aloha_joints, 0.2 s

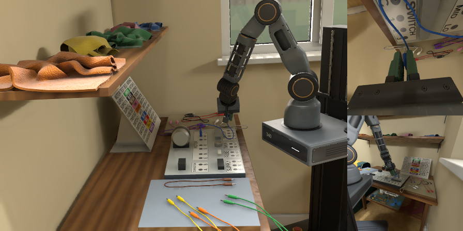R joints 39 19 139 -66 34 135, 245 -273 127, -24 -46 -86, 91 -41 -3, 10. Torso joints 498. Base. Camera 1025 1191 676, -32 -90 -31, -93 35 -6
[0.681, 0.333, 2.424, -1.152, 0.587, 2.357, 0.10, 0.498, 0.000, 0.000, 0.000]

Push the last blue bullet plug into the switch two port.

[0.680, 0.427, 2.429, -1.346, 0.577, 2.577, 0.00, 0.498, 0.000, 0.000, 0.000]
